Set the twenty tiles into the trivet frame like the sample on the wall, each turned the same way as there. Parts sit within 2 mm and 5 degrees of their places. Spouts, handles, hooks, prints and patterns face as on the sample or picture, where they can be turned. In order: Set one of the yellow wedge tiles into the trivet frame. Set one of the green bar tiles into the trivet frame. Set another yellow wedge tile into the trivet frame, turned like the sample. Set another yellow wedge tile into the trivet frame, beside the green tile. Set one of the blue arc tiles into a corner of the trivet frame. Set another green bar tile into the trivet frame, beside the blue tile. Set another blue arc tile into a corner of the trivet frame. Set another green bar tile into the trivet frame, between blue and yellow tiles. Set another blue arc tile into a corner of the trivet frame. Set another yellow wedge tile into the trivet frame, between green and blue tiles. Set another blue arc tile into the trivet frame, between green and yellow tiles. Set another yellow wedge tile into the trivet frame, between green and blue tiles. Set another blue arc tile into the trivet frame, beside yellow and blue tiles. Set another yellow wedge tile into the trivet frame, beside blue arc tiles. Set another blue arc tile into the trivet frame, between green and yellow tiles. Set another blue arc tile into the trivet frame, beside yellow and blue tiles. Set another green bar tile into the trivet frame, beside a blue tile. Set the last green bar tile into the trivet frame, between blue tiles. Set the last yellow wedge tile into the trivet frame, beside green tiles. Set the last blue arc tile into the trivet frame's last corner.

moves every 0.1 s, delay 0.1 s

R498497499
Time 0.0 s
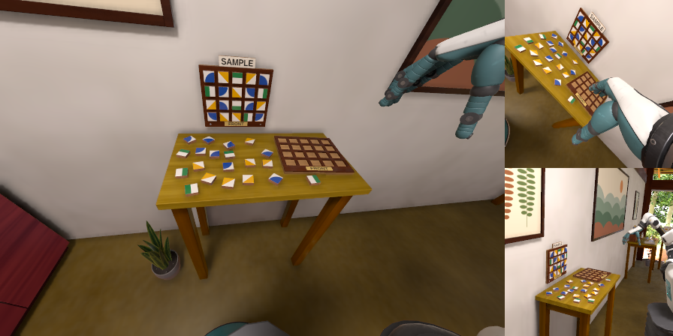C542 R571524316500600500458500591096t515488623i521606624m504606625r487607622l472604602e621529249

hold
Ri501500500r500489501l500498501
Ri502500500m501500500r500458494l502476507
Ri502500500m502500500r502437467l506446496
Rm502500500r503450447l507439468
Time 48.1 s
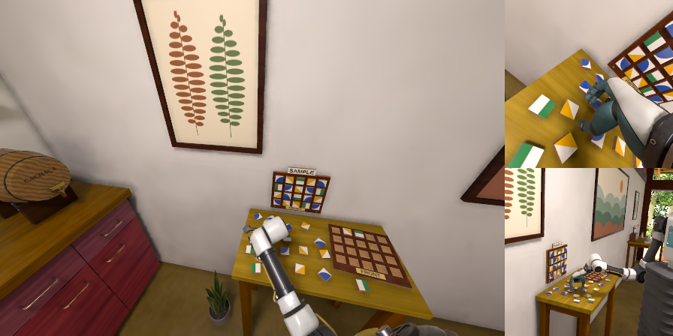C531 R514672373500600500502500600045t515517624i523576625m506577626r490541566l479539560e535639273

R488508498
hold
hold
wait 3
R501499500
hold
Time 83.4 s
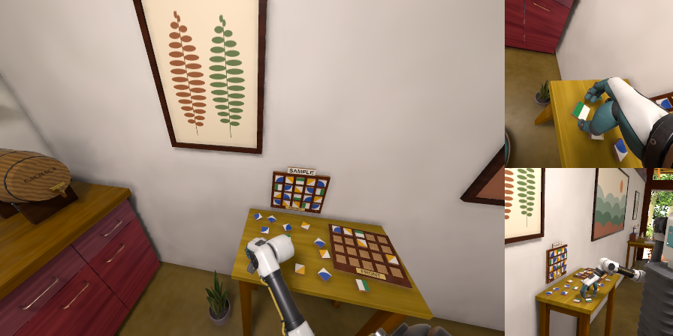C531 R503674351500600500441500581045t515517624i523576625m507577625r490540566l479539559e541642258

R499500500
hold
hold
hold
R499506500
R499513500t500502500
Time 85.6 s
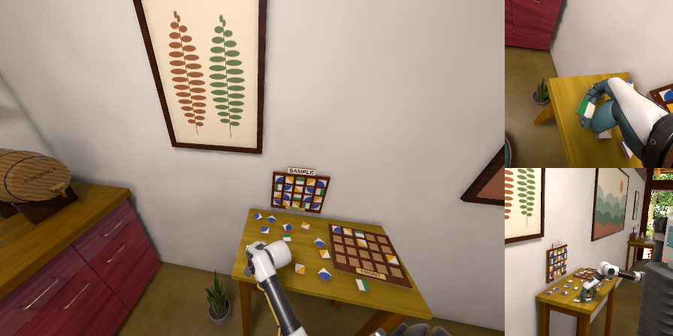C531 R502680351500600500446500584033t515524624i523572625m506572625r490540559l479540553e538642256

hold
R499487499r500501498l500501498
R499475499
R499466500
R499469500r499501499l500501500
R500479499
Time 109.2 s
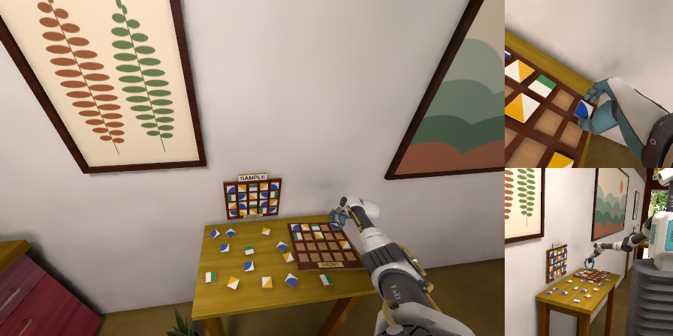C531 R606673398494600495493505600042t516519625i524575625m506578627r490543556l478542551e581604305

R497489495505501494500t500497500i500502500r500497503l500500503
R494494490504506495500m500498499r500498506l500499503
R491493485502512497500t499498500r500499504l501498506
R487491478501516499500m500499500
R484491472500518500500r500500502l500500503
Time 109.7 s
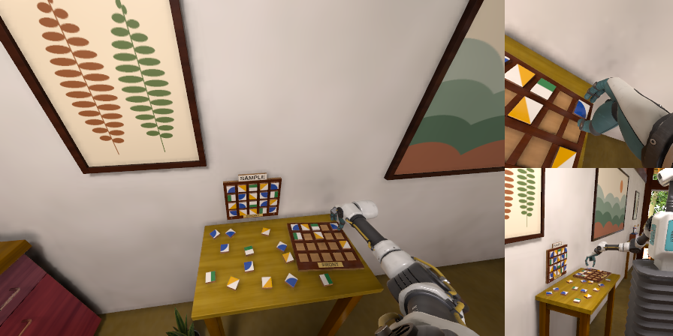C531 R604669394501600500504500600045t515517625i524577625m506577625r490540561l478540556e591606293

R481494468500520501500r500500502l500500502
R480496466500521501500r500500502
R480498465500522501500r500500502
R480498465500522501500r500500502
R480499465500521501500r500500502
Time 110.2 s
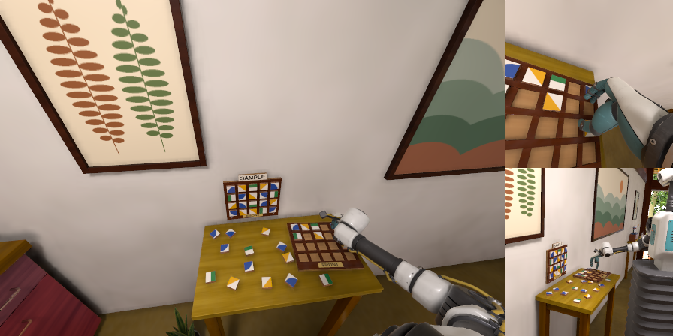C531 R595667379501600500537500593045t515517625i524577625m506577625r490540564l478539559e603602279

R480499466500521500500
R481499466500521500500
R481499466499522501500
R481499466499522501500
R480500466499521500500
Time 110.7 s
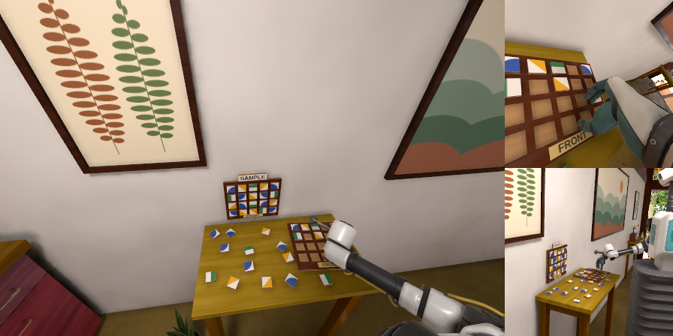C531 R586667362500600501568499574045t515517625i524577625m506577625r490540566l478539559e604604271

R480500466499521500500
R479500466499521500500
R480503467499521500500
R480508467499521500500
R482513472499521500500
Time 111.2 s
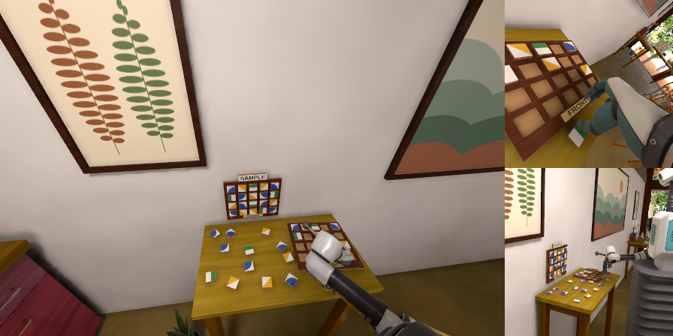C531 R577668345500600501589499545045t515517625i524577625m506577625r490540566l478539559e593620262

R485515476500521500500
R489513484500517500500
R493509490500511500500
R497505495499505500500
R498502498499502500500
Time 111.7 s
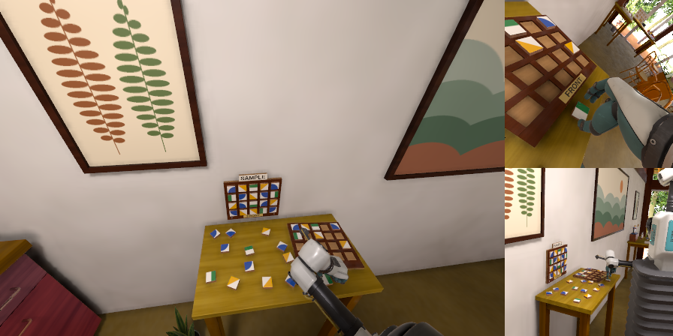C531 R572674336500600500598500519045t515517625i524577625m506577625r490540566l478539559e577632256

R499499500
hold
hold
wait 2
R499500501
hold
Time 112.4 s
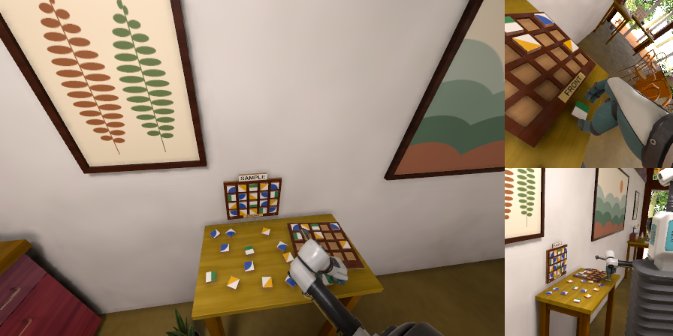C531 R572674336500600500598500518045t515517625i524577625m506577625r490540566l478539559e576632256

hold
R498499501
hold
hold
R499506500
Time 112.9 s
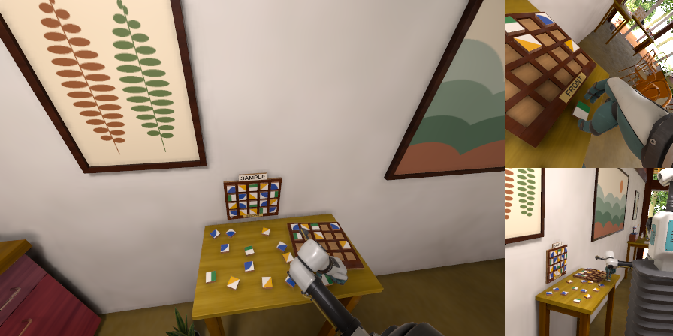C531 R572674336500600500598500518045t515517625i524577625m506577625r490540566l478539559e576633257

R500513500t500501500i500499500m500499500
R499513500t500506499i499497500m500497499l501500500
R499508500t500505500i500495500m500495500
R498503500t500505500i500495500m500495500
R499501500t500504500i500495500m500496500
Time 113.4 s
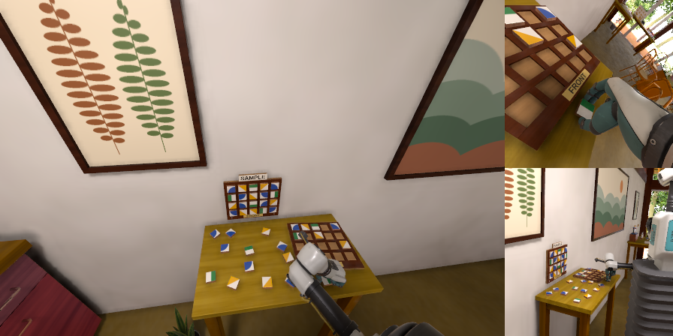C531 R572679336500600500598500518037t515521624i524573625m506573625r490540566l479539559e574634256

R499500500t500500499i500499500m500499500
Rt500505499i500498499m500498499
Rt501511498i499496499m500496499r500500497l500500498
Rt501515497i499494499m500494498
Rr500500497l501500497
Ri499493498m500493498r500500497
Rl500500498
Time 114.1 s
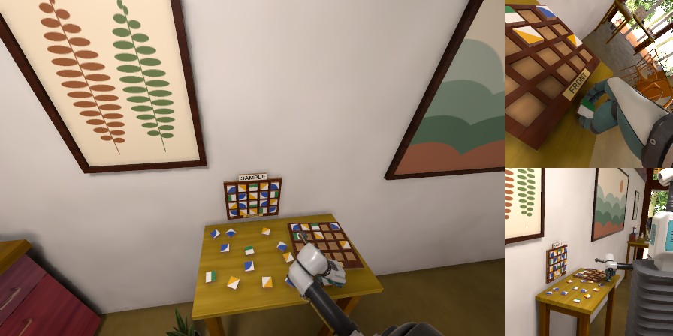C531 R572680336500600500598500518033t515523624i523571625m506571625r490540562l479539556e574634256

R499493500r500500497l500500498
R499483500i500493499r500500497l500500498
R502476504501501500500
R506476510500502500500r500501497l500501498
R514478521500502500500
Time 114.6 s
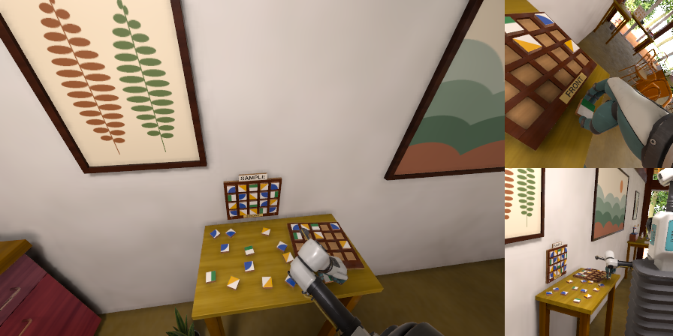C531 R573673338500600500599500517033t515523624i524571625m506571625r491540558l479540553e578631259

R522481534500503500500
R528485542500504500500r499501499l500501499
R531491546500504500500
R531496547500503500500
R531498547500503500500r500502499l500501499
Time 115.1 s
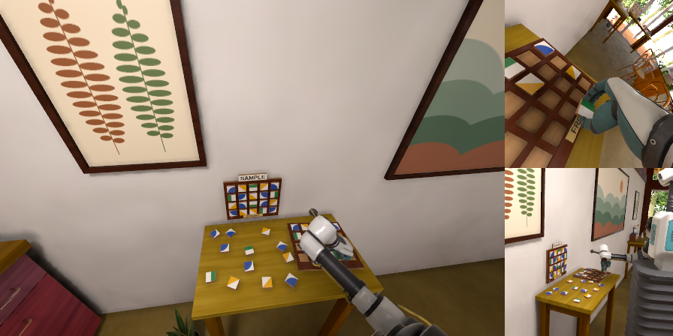C531 R587667357500600500599500511033t515523624i524571625m506571625r490542556l478541552e584623276

R532498547500503499500
R532499547501503499500
R530503545501503499500
R526509539501504499500
R520511529
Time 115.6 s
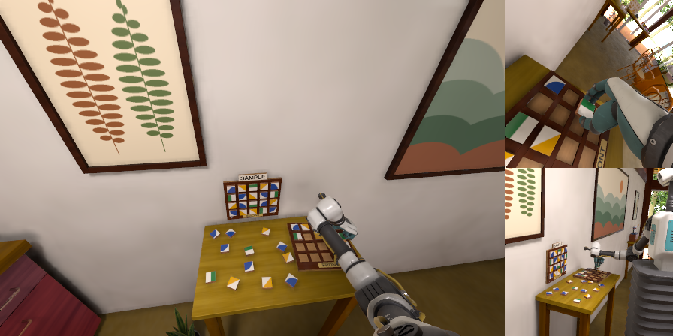C531 R602669380500600500600500505033t515523624i524571625m507571625r490543556l478542551e573619297

R512509518501502499500
R505505509
R501502503
hold
hold
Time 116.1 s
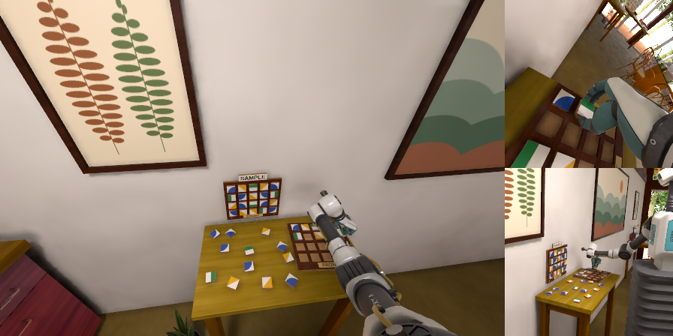C531 R606672385500600500600500503033t515523624i524571625m507571625r490543556l478542551e567616304

hold
hold
R499498498
R499497497
hold
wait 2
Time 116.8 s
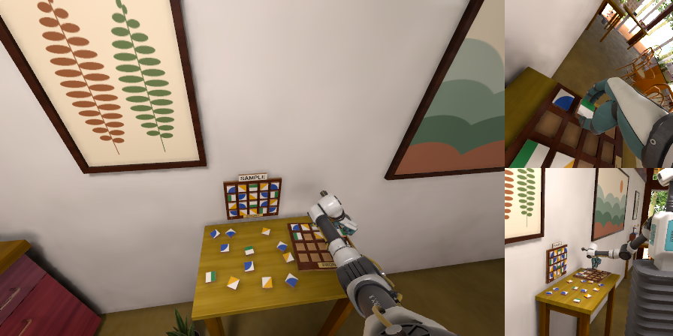C531 R606672385500600500600500503033t515523624i524571625m507571625r490543556l478542551e567616303

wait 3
R499503498
R499507498
R499509499
R499506499500500500500t501510498i499495499m500495499
Rt500503500i500498500m500498500
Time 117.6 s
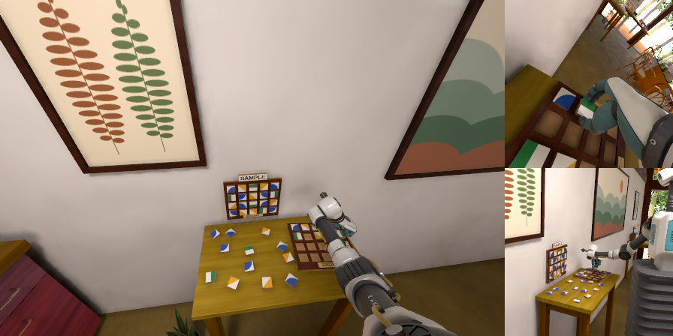C531 R606675385500600500600500503033t515523624i524571625m507571625r490543556l478542551e566616304

R499499498t500499500i500501500m500501500
Rt500497500i500503500m500503500
hold
hold
Rr500498502l500499502
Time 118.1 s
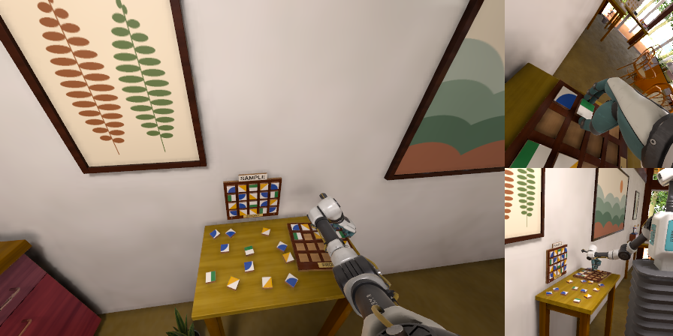C531 R606676385500600500600500503038t515520624i524574625m507574625r490543556l478542551e566616304

R499497499t500499500r500499504l500499503
R499492499r500498507l500498503
R499482499l501498505
R494477497500497500500t500497500i500502500m500502500r500500504
R484480495500491500500r500500502l500500503
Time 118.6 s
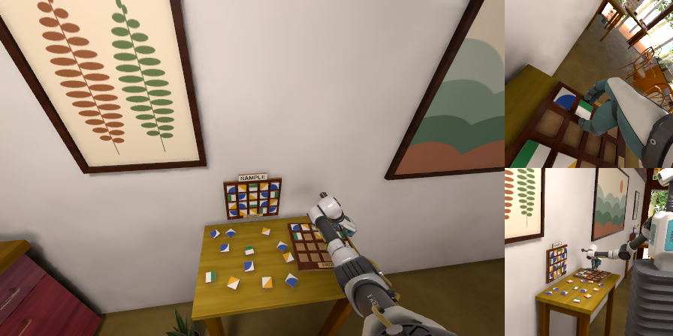C531 R606673385500600500600500503040t515519624i524574625m507574625r490541562l478540555e567616303

R469487493500486500500r500500502l500500502
R455491490500482500500
R445494489500481500500r500500502l501500501
R442496488500480500500r500499501l501500501
R441498489499481501500
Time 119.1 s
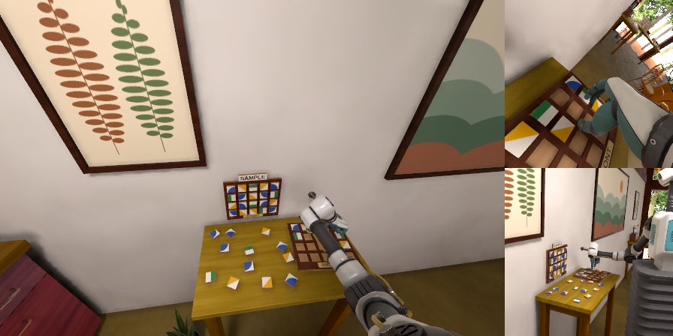C531 R587667381501600501596499529044t515517624i524576625m507576625r490541565l479539559e568625291

R441499489499480501500
R441499489500480500500
R442499489500480500500
R441499489500481500500
R442501489500481501500
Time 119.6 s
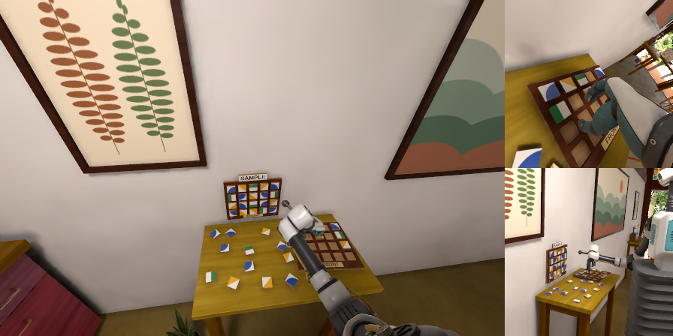C531 R561667376501600500582500557045t515517624i524576625m507576625r490540566l479539559e558632284

R446506489500481501500
R453513491500480500500
R465516493500483500500
R479514495500488500500
R489508497500493501500
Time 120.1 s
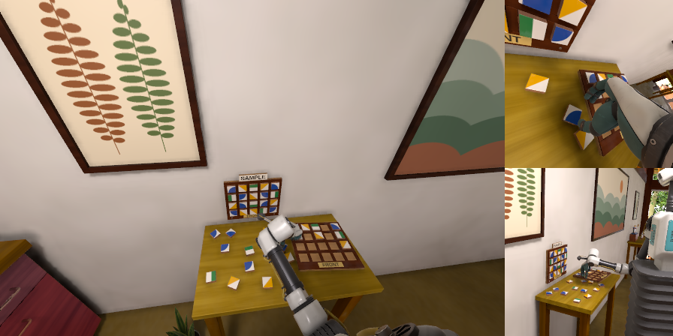C531 R536672372501600500558500581045t515517624i524576625m507576625r490540566l479539559e543639275

hold
hold
R499499499501500500500
hold
hold
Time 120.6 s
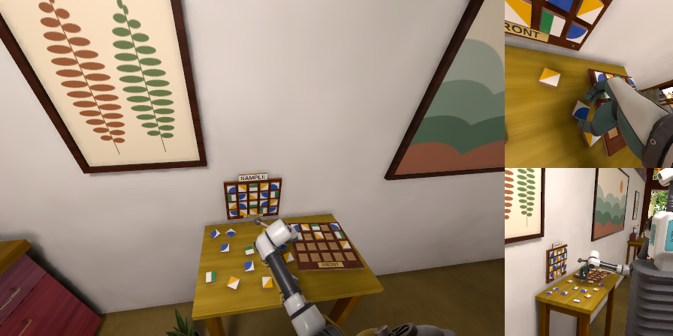C531 R534674371500600500555500584045t515517624i524576625m507576625r490540566l479539559e542639274

R500505500
R500512500t500501500
R500513500t501505500i500498500m500497500
R499508499t500505500i500495500m500495500
R499503499
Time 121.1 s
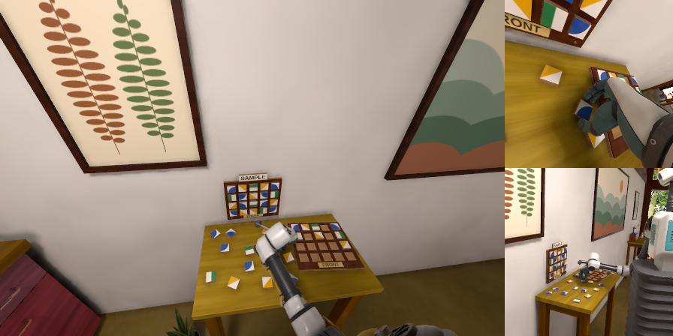C531 R534678372500600500555500584043t515518624i524576625m507576625r490540566l479539559e542639273

R499501499t500504500i500495500m500495500
Rt500499500i500499500m500499500
Rt501504499i499498499m500498499
Rt501510498i499496499m499496498r500500497l500500498
Rt501515497i499495499m499494498
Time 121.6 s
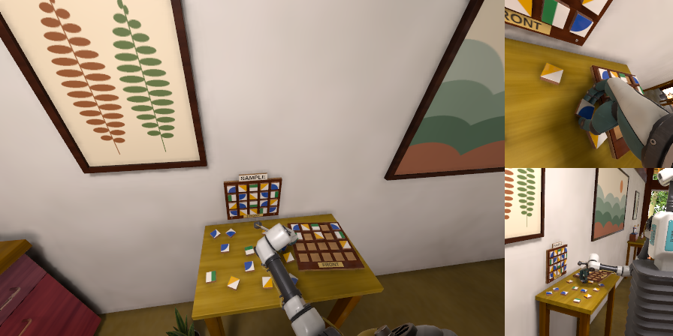C531 R534679372500600500555500584035t515521624i524571625m507571625r490540566l479539559e542639273

Rr500500497l501500497
Ri500493499m500494499r500500497
Rr500500497l501500498
Rr500500497l500500498
Rr500500497l500500498
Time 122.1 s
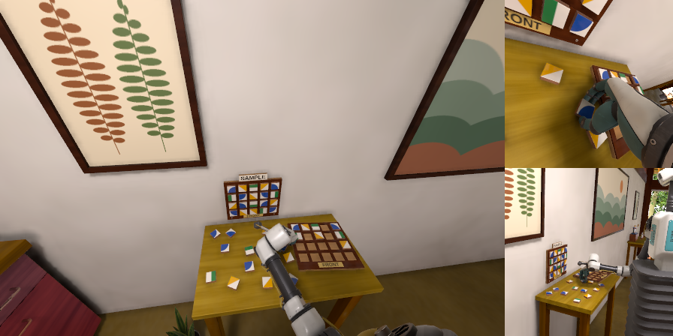C531 R534679372500600500555500584033t515523624i524571625m506571625r490540561l479539555e542639273

hold
Rr500501498l500501498
hold
hold
Rr499501499l500501499
hold
hold
R500499500r500501499l500501499
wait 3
R499489499
R499480499500499500500
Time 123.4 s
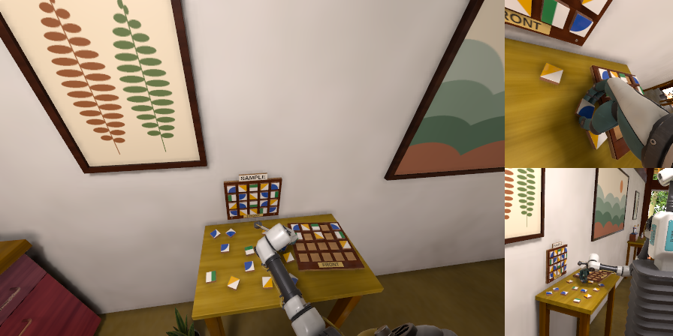C531 R534679372500600500555500584033t515523624i524571625m506571625r490542556l478542551e542639273

R500480499500494500500
R502487498500487500500
R504492496500482500500
R505492495500480500500
R505492495500479500500
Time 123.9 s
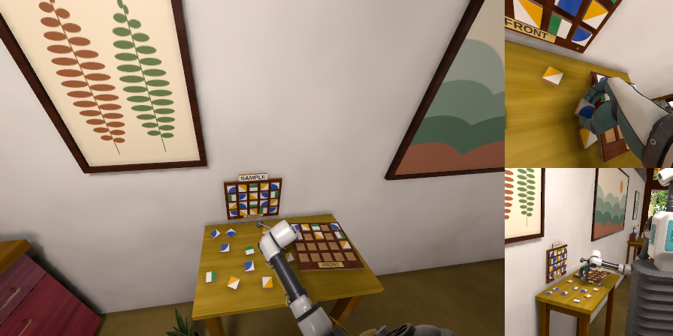C531 R535673371500600500542500591033t515523624i524571625m506571625r490542556l478542551e547639272

R505492495500479500500
R506493495500479500500
R506493495500479500500
R506493495500480500500
R506493495500480500500
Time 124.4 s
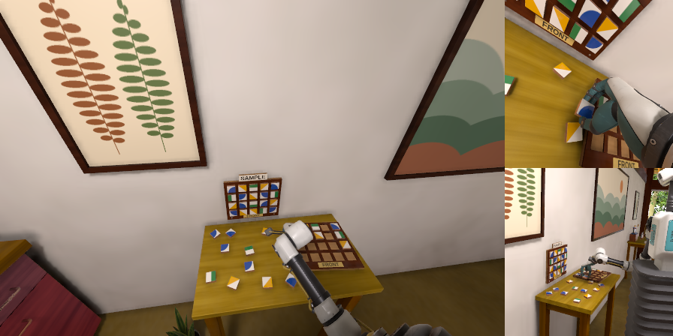C531 R538670369500600500507500600033t515523624i524571625m506571625r490542556l478542551e563636270

R507494494500479500500
R507494494500479500500
R507495495500479500500
R507496495500479500500
R507497494500479500500
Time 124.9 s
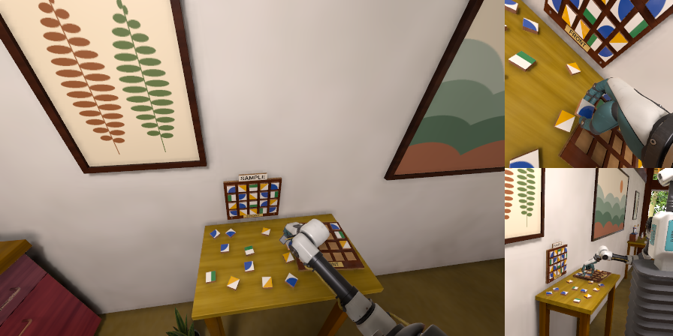C531 R542668367500600500472500596033t515523624i524571625m506571625r490542556l478542551e581627270

R507498494500480501500
R507498494500480501500
R508499494500479500500
R507500495500479500500
R507501495500480500500
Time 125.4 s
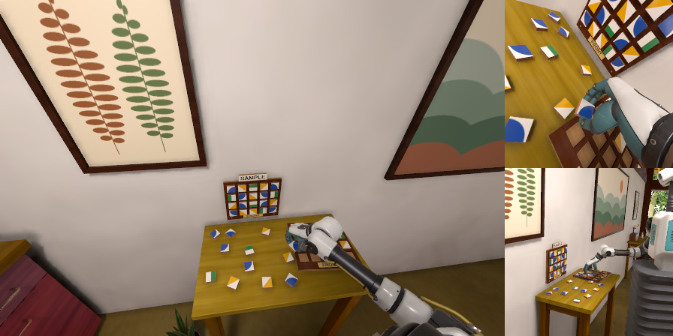C531 R546668364500600500440500580033t515523624i524571625m506571625r490542556l478542551e596613273

R507502495500480500500
R507501494500479500500t500513498i499494499r500501499
R507501494500479500500
R506502494500479500500
R506503495499479500500
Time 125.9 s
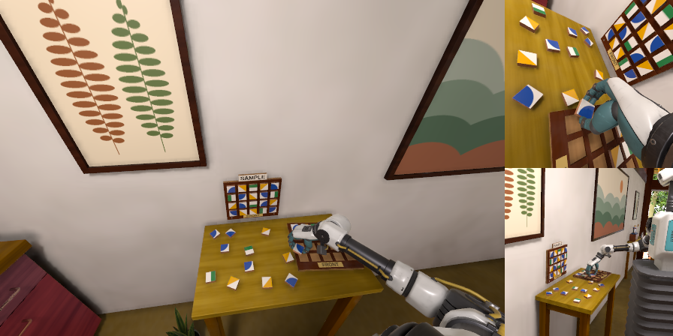C531 R550669361500600501416500554033t514523624i524571625m506571625r490543556l478542551e602603278

R506502495499479500500
R506502495500479500500
R506503494500479500500
R505503495500479500500
R505502496500480500500
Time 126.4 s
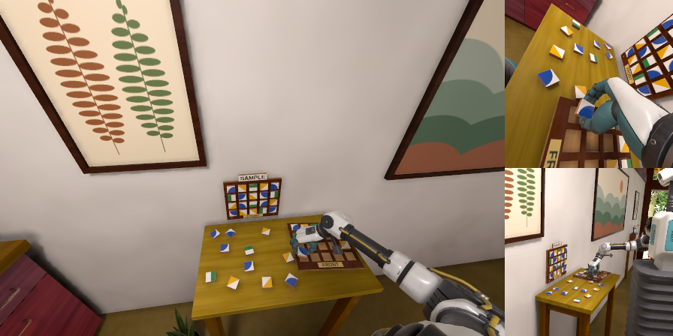C531 R553671359500600500402500521033t514523624i524571625m506571625r490543556l478542551e600604282

R503501497500484500500
R502500497500489500500
R500500498
hold
R499498499500500499500
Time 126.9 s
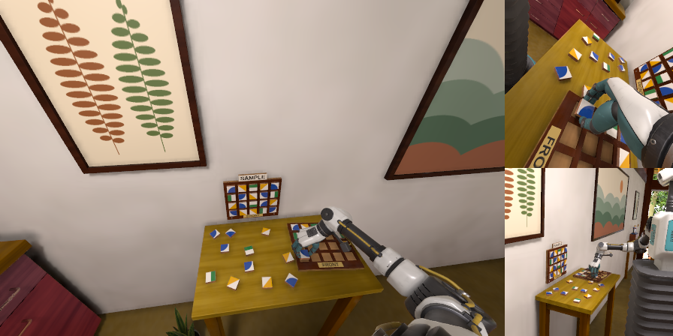C531 R555672357499600500400499497033t514523624i524571625m506571625r490543556l478542551e596607285

R499498499
hold
hold
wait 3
R499504499
R500508499500501500500
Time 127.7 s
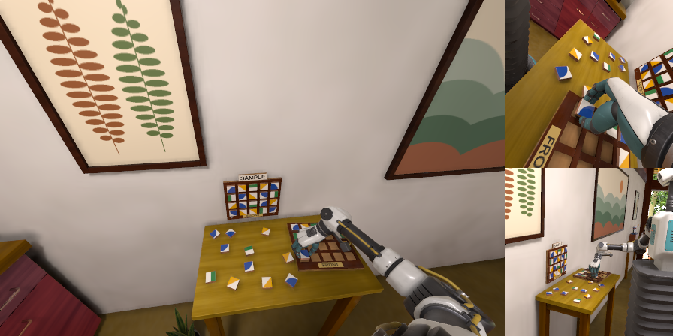C531 R555672357500600500400500497033t514523624i524571625m506571625r490543556l478542551e596607285

R500509499
R499507499t501510498i499495499m500495498
Rt500503500i500498500m500498500
R499499500t500499500i500501500m500501500
Rt500497500i500503500m500503500
